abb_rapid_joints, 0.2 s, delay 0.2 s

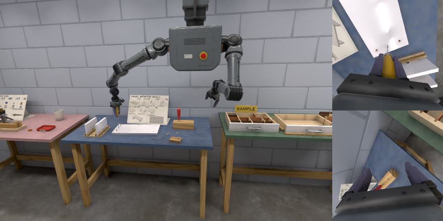R joints -38 1 -12 130 -3 -60 -125, 313 -130 263, 50 22 -84, -55 -66 -50, 94. L joints -22 63 6 56 -61 -10 108, 201 716 168, 0 0 -100, -88 48 0, 27. Torso joints 698. Base. Camera -1364 -53 748, 93 18 -32, 18 -98 -4
T_ROB_R: MoveAbsJ [-38.4,0.9,-11.9,129.9,-3.3,-60.0,-125.0], vmax, fine, tool0;
T_ROB_R: g_MoveTo 94.0;
T_ROB_L: MoveAbsJ [-22.0,63.5,6.0,56.0,-61.5,-10.3,108.3], vmax, fine, tool0;
T_ROB_L: g_MoveTo 26.9;
Set_torso [697.9];
Set_base [0.0,0.0,0.0];

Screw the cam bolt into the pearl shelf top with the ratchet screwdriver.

T_ROB_R: MoveAbsJ [-38.4,0.9,-11.8,130.0,-3.5,-60.0,-124.9], vmax, fine, tool0;
T_ROB_L: MoveAbsJ [-22.0,63.8,4.7,56.0,-60.7,-9.5,104.7], vmax, fine, tool0;
T_ROB_L: g_MoveTo 0.3;
